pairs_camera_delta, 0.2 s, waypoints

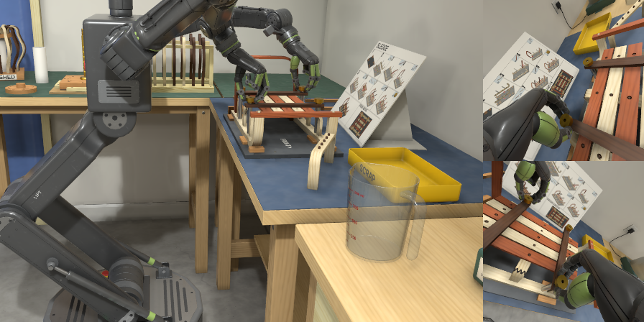R 24 -179 1413, -4 95 32, 100 5 -2, 20, tips 15 30 124, 23 64 125, 6 65 125, -9 40 58, -21 40 52. L 194 -237 1600, -3 94 33, -85 -20 49, 19, tips 14 -30 124, 24 -65 125, 6 -64 125, -10 -40 58, -21 -40 53. Base. Camera 1264, 4 -94 -33

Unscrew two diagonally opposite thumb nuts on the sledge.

R: position x=-1 y=+0 z=-1 rotation rx=+2.1 ry=-52.2 rz=-17.8 grip=-14 thumb thumb_x=+0 thumb_y=+12 thumb_z=-3 index index_x=-1 index_y=-5 index_z=-1 middle middle_x=+0 middle_y=-6 middle_z=-2 ring ring_x=-1 ring_y=+1 ring_z=-1 little little_x=+0 little_y=+2 little_z=-2 | L: position x=-1 y=+0 z=-1 rotation rx=+1.9 ry=-52.7 rz=-17.9 grip=-14 thumb thumb_x=+3 thumb_y=-11 thumb_z=-3 index index_x=-1 index_y=+7 index_z=-2 middle middle_x=+0 middle_y=+5 middle_z=-2 ring ring_x=+0 ring_y=-1 ring_z=-1 little little_x=+0 little_y=-1 little_z=-2 | base forward=+0 left=+0 turn_left=+0.0
